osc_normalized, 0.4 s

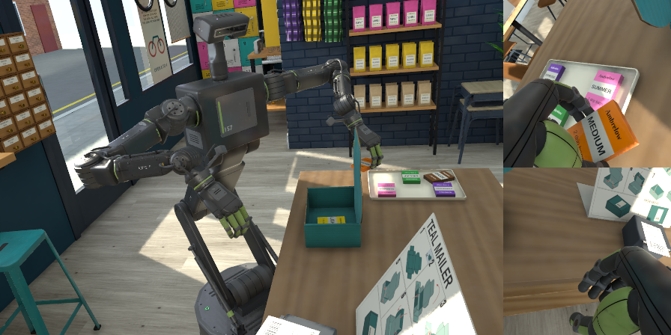R 455 -290 957, -3 21 -98, 99 10 -1, 26, tips 15 27 125, 21 67 126, 4 67 126, -12 67 121, -27 70 109. L 398 329 905, -1 1 -100, -100 -1 1, 53, tips 14 -9 124, 24 -77 125, 7 -77 125, -10 -43 56, -22 -42 51. Base. Camera 1247 -779 1523, -75 53 -40, 61 78 -12

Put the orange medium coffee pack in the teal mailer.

[0.000, 0.000, 0.000, 0.000, 0.000, 0.000, 0.47, 0.000, 0.000, 0.000, 0.000, 0.000, 0.000, 0.000, 0.000, 0.000, 0.000, 0.000, 0.000, 0.000, 0.000, 0.000, -0.088, -0.220, 0.025, -0.004, -0.002, -0.444, 0.20, 0.000, 0.000, 0.000, 0.000, 0.000, 0.000, 0.000, 0.000, 0.000, 0.000, 0.000, 0.000, 0.000, 0.000, 0.000, 0.000, 0.000, 0.000]
